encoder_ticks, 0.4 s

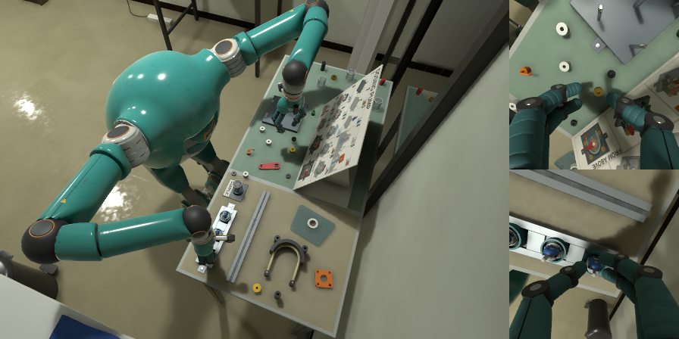R joints 142 96 -107 126 104 -79 107, 427 -290 60, 0 0 -100, 60 -80 0, 16, tips 0 -18 146, 12 13 146, -12 17 147. L joints 132 88 -80 135 -68 88 132, 375 204 112, 0 0 -100, 55 84 0, 30, tips 0 24 145, 12 -23 147, -12 -23 147. Torso joints 319. Base. Camera 690 -416 965, -30 41 -86, 81 59 0
3664,3146,826,3479,3230,1154,3265,16,0,-18,146,12,13,146,-12,17,147,3554,3048,1142,3581,1273,3048,3554,30,0,24,145,12,-23,147,-12,-23,147,319,0,0,2048

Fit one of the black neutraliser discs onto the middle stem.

3694,3153,860,3464,3270,1099,3256,17,0,-18,146,12,16,146,-12,16,147,3554,3048,1142,3580,1273,3048,3554,30,0,24,146,12,-23,147,-12,-23,147,319,0,0,2048
